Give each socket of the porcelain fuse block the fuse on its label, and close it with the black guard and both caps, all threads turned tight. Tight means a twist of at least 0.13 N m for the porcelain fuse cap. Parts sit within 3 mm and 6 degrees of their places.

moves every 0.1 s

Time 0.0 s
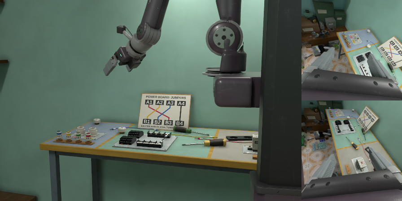C509 R615526532438554557549470582094e651426495 L469517541448555566574490566094e528423495

R501500500 L501499500
B503502500
B511508501
B521516503
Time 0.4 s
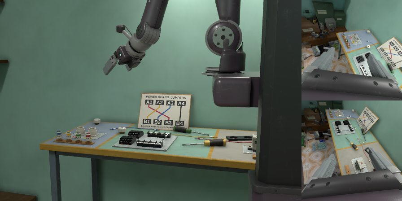C509 R614526534438553558549469581094e650426497 L468516542448554566574490567094e527423497

B531524504
B539530504
B545534505
B548537506
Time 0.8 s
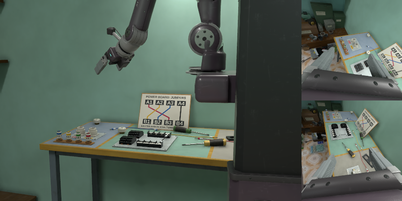C509 R602526556437554556548470582094e640426516 L456517562447555565573490568094e517423514

B549538506
B547536505
R501499499 B543533505
B537528504
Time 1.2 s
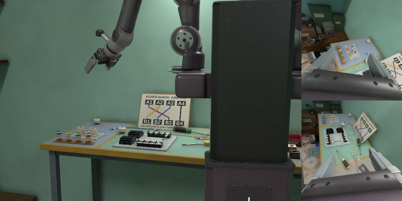C509 R588526578436554555546470583094e627426539 L442517582446555564572490569094e504423535

B529522503
B519515502
B509507501
hold
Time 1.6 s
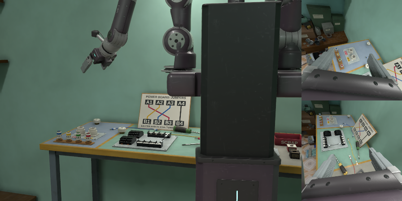C509 R583526586436554555546470583094e622426550 L437517589446555564572490569094e499422545

hold
hold
hold
hold
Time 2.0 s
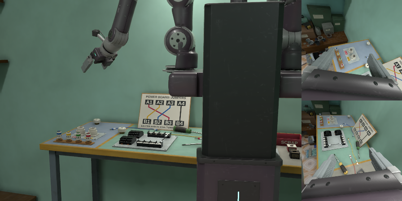C509 R584526585436554555546470583094e622426550 L438517588446555564572490569094e499423545

hold
hold
hold
L495513503499499493460
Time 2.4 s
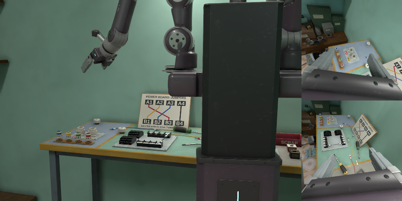C509 R584526585436554555546470583094e622426550 L438518588446556563571490569094e498423545

L488529508497498486460
L483540510495496481460
L480545511492493479484
L479547510488488480500
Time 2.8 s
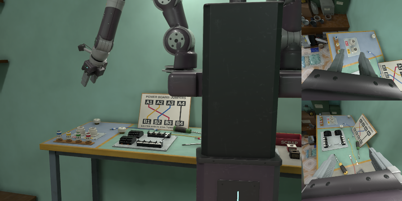C509 R584526586436554555546470583094e622426550 L429536593461575553561477576041e485430551

L479545508485485484500
L480538506485484491500
L482531505486484497500
L484528505487484500500
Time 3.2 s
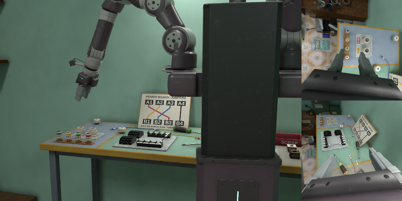C509 R584526586436554555546470583094e622426550 L420553596461588527539489592041e476440563

L486527505489485502500
L487525505493486505500
L486522504495486509500
L485521503495487510500e509544509
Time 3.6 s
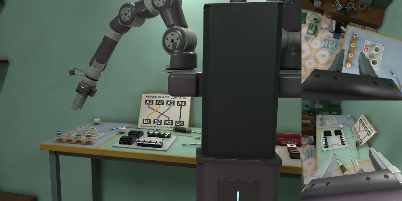C509 R584526586436554555546470583094e622426550 L414564598450587508519502598041e483463567

L484524505496487511500
L477532509500485517500
L474536511503485521500
L479531509505490518500e498554512
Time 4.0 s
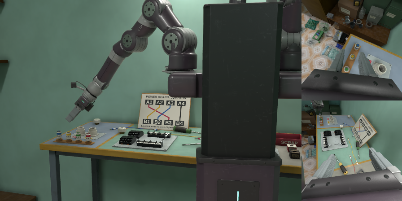C509 R584526586436554555546470583094e622426549 L404579602432573495497504600041e485488572

Re500500505 L486522507504494512500e494532511
Re500500507 L494511504503497506500e497518506
hold
hold
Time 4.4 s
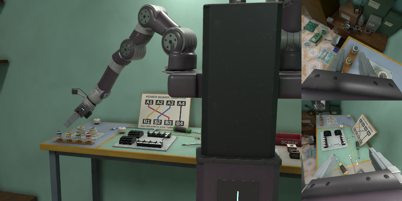C509 R584526586436554555546470583094e622426550 L401583604426568495493500600041e483496575

hold
hold
hold
hold
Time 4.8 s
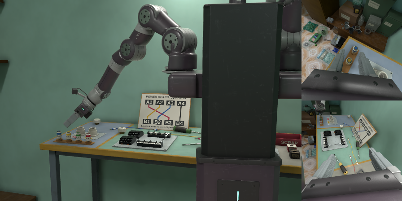C509 R584526586436554555546470583094e622426550 L401583604426568495493500600041e483496575

L501498499
hold
hold
L501501499
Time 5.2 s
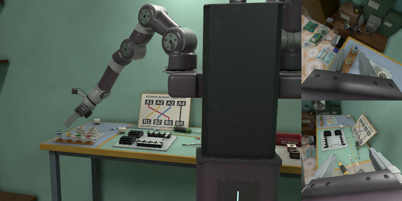C509 R584526586436554555546470583094e622426550 L401583604426568495493500600041e483496575

L500507498
L500513497e495507503
Re500500501 L500514498e494508504
Re500500502 L501512499e496509503
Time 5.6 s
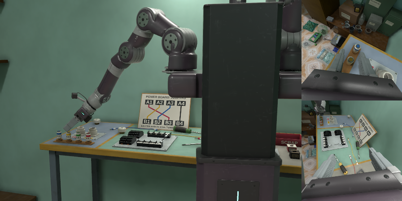C509 R584526586436554555546470583094e622426550 L401589603426568495493500600041e482499576

Re500500502 L501510499e497509502
L501509499
L501505499
L501501499
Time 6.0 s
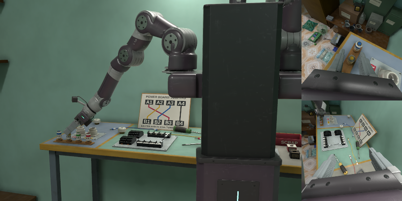C509 R584526586436554555546470583094e622426551 L401592603426568495493500600041e481502576

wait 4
L501498500
hold
hold
hold
L501498499499500500460
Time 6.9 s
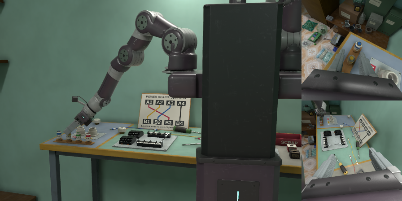C509 R584526586436554555546470583094e622426551 L401592603426568495493500600041e481502576

hold
hold
hold
L501494499
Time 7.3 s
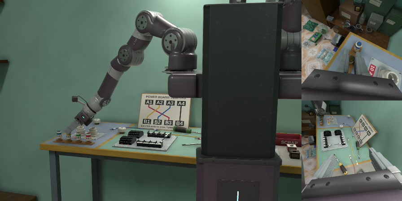C509 R584526586436554555546470583094e622426551 L401592603426568495493501600019e481502577

L501486499
L503477502501501500500
L506469506500502500500
L513469514500504500500
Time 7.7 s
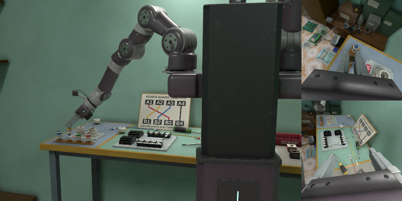C509 R584526586436554555546470583094e622426551 L402583604426567496495500600018e482494576

L522475524500507500500
L528484532500508500500
L531492536500509500500
L532499536500510499500
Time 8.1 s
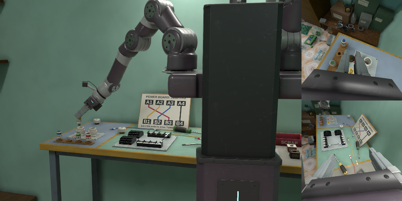C509 R584526586436554555546470583094e622426551 L413576617426567505507500600018e489487580

L531504535500511499500
L526509529500509500500
L518513519500506500500
L509511510
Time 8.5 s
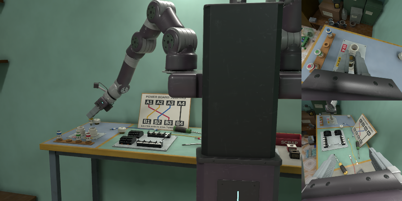C509 R584526586436554555546470583094e622426551 L424580630428568513519501598018e494489584

L504505503
hold
hold
hold
hold
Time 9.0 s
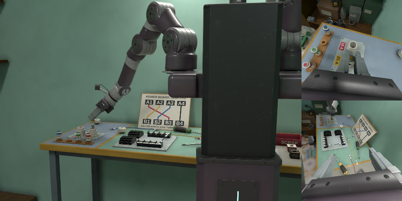C509 R584526586436554555546470583094e622426551 L425581630428568514520501598018e494491585

L500505499500500500505
L499512498
L500513498
L501512499
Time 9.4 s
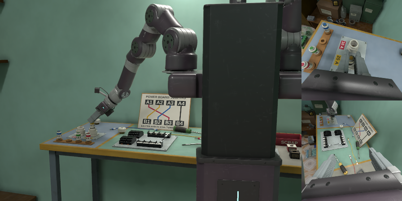C509 R584526586436554555546470583094e622426551 L424586630428568514520501598019e494495585

L501509499
L502507499
L501506499
L501506499
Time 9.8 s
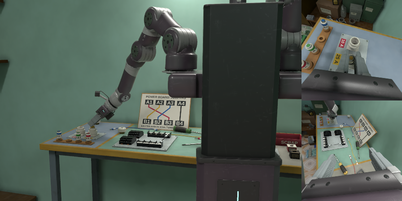C509 R584526586436554555546470583094e622426551 L424590630428568514520501598020e494498586

hold
L501500499
hold
hold
L501499499500500500522
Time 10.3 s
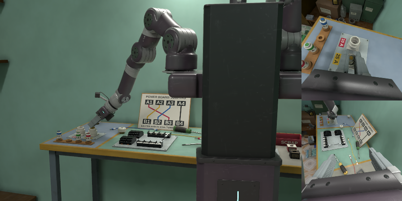C509 R584526586436554555546470583094e622426551 L424591630428568514520501598020e494499586

L500497499
L500488499
L501479495
L502482480500497500500
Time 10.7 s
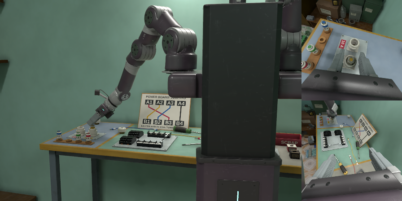C509 R584526586436554555546470583094e622426551 L424586630428568514520501598042e494495585

L502490464500494500500
L502495455500493499500
Re500500495 L502498453500492499500e497484484
L502500453500491499500e494484490
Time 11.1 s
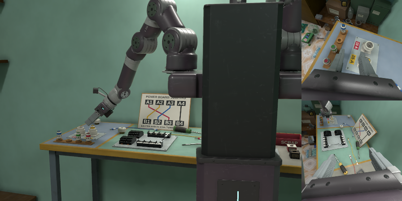C509 R584526586436554555546470583094e622426550 L425584612428568508510500599042e494488577

Re500500498 L502501455500491499500e492485491
L502502464500493500500e493491494
Re500500499 L502503475500495500500e493495497
L501502487
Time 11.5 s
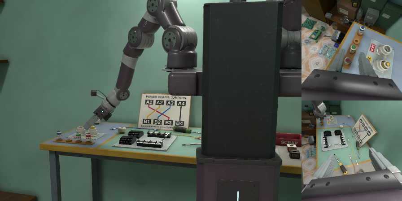C509 R584526586436554555546470583094e622426550 L425585597428569501500499600042e491484574

hold
L501499499
hold
L501500499
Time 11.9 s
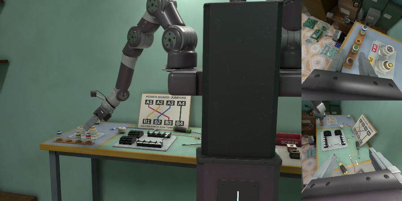C509 R584526586436554555546470583094e622426550 L425585596428569500500500600042e491484574

L502506499
L502513499499499501500e496511507
L501516499e494513508
L501514500
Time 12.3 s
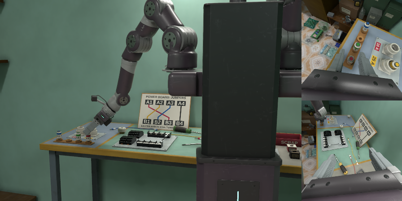C509 R584526586436554555546470583094e622426549 L426591596427569498499501600042e489488576

L501507499
hold
hold
hold
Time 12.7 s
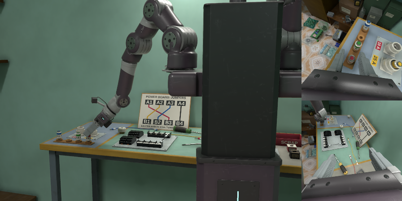C509 R584526586436554555546470583094e622426549 L426592596427569499499501600042e489490576

L501499500500500500460
L501499500500500500460
L501499500500500500471
hold
L501497499
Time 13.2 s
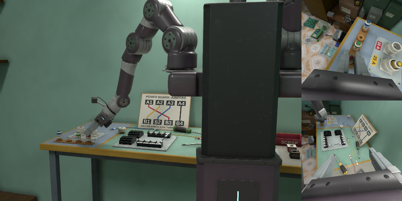C509 R584526586436554555546470583094e622426549 L426592596427569499499501600019e489490577

L501489499
L500479501500501500500
L497469508500502500500
L492465517500503500500
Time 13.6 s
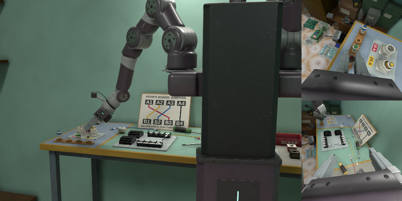C509 R584526586436554555546470583094e622426549 L425584597427569500501501600019e490483576

L486471530500504500500
L482480541501505500500
L480490547501506500500
L479496548501506500500
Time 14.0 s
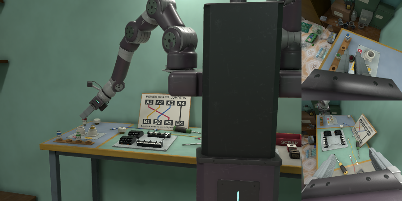C509 R584526586436554555546470583094e622426549 L418576614428569505507500600019e487479582

L479501548501506500500
L481504545501505500500
L486509534501504501500
L491512521
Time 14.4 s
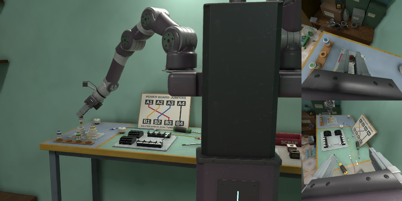C509 R584526586436554555546470583094e622426549 L409578633428569510514500599019e482487591

L496508509
hold
hold
hold
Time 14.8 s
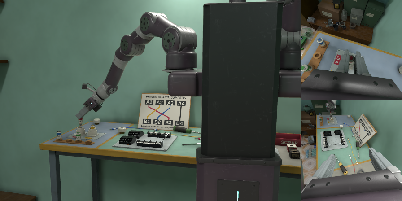C509 R584526586436554555546470583094e622426549 L408581635428569511515499599019e482491592

hold
hold
L500507498498500500504
L500514498497499500500
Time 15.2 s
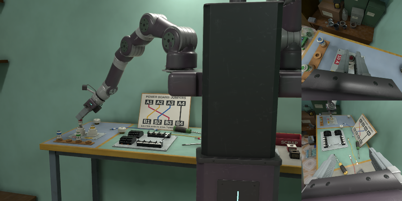C509 R584526586436554555546470583094e622426549 L408583635428569510515501599019e482492593

L500514499498499501500
L501512499
L501509499
L501507499
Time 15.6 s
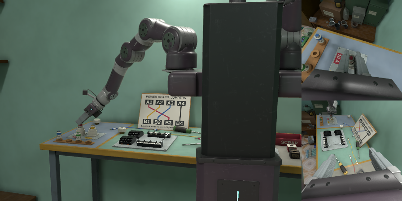C509 R584526586436554555546470583094e622426549 L408589635428568508514503599020e482499593

L501507499
L501507499
L501503499
hold
hold
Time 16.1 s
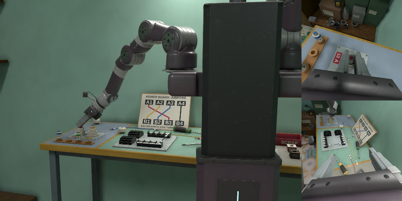C509 R584526586436554555546470583094e622426549 L408591635427568508514503599020e482502593

hold
L501500499500500500522
hold
L500499499
hold
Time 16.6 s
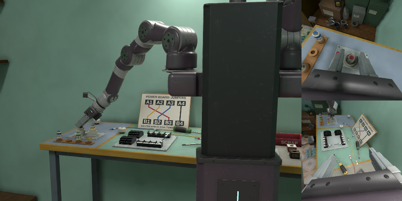C509 R584526586436554555546470583094e622426549 L408592635428568508514503599042e482502593

R502501500500500499478 L501496499
R506511504501499492500 L501484498
R511521509502497484500 L501472494500499499500
R514525511502495479500 L504468477500491496500
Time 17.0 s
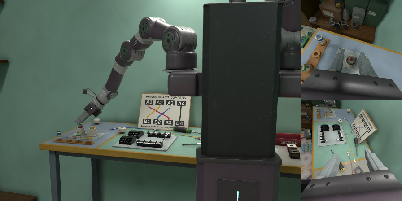C509 R586531588442560554540463584072e621427551 L408586634428569508514502599042e481495593

R515526510502494477500 L507470457500481493500
R515525509502493476500 L509478443501471489500
R514524509501492475500 L512487436502464486500
R514524510499491475500e486504515 L513494434504461485500e491485495
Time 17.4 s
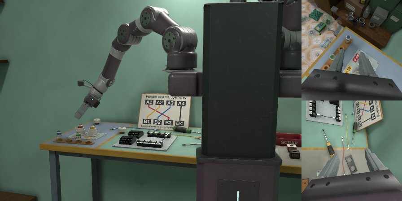C509 R592542593460577550515452586072e617430554 L411576612440579484475501597042e478478589

R515525510497491475500e491502512 L514496435506459486500e482480481
R516526510494491476500e487509515 L515496437508459487500e487488489
R516525509491492478500e492505510 L516496437510459488500e479482470
R516526509487493481500e490514522 L515496438512459490500e486488481
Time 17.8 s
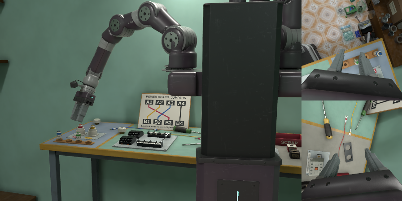C509 R598554598484591538487460591072e612434560 L417575585472590468425500566042e471470578

R517528509483495484500e493520527 L515496439512460492500e481483461
R515529509481498492500 L512495445511464495500
R511527507480500501500 L511495450509468497500
R512525506481502507500 L510496458506475498500
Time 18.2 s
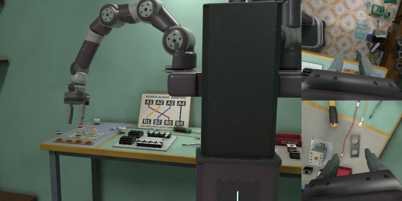C509 R604566602494599510479489597072e613445569 L422574562496597475401500517042e465463562

R509524507483503512500 L507497467504483499500
R505523508486504517500 L504498480502490499500
R503521508490505521500 L502498493
R502519507494507523500 L501499499500499500500
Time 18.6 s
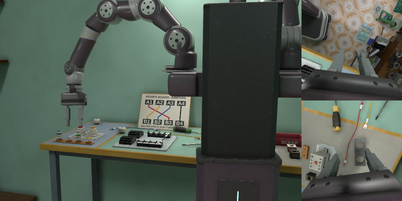C509 R606577605469595490485506599072e623461579 L424573553501598479400501500042e463461555

R502518508497507524500
R503522509500508523500
R504529510503508521500
R504531508504507516500
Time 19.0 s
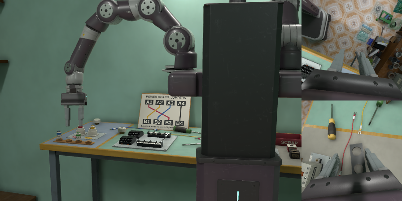C509 R607587610438578494494503600072e636480584 L424573553501598479400501500042e463461555

R503529505503505509500
R501520502502502504500
R501508499
hold
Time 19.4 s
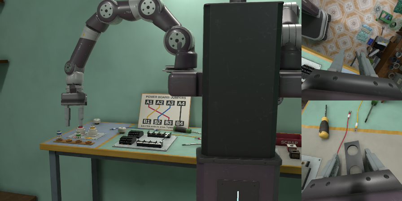C509 R607596611431572499498500600072e639491584 L424573553501598479400501500042e463461555

hold
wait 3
R501499499
hold
hold
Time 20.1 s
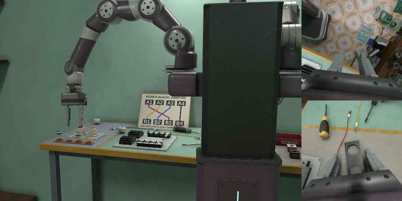C509 R607596611431572499498500600072e639491584 L424573553501598479400501500042e463461555

R501506500
R501512502
R501513502
R501510501
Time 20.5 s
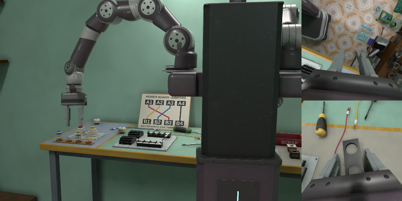C509 R608600612431572499498500600072e640495585 L424573553501598479400501500042e463461555

R500505499
R500501499
hold
hold
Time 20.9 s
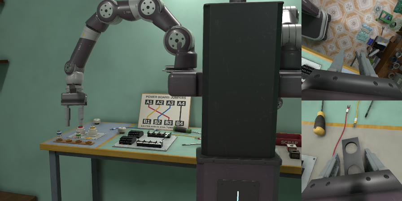C509 R607601612431572499498500600072e639497585 L424573553501598479400501500042e463461555

R501499499500500500460
R501499499500500500460
R501500499500500500460
R501500500500500500490
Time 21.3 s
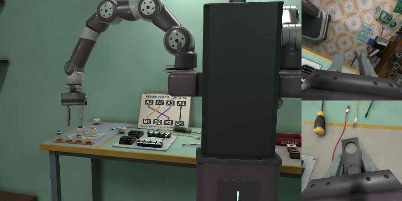C509 R607601612431572499498500600050e639497585 L424573553501598479400501500042e463461555

R501493499500500500490
R500482499500500500490
R494470498
R484461495500498500500
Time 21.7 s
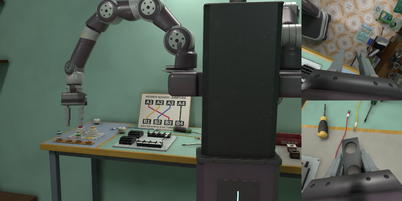C509 R606594612432573499498500600050e638489584 L424573553501598479400501500042e463461555

R472460494500499501500
R462464493500502501500
R455471491500503501500
R451477490500503501500
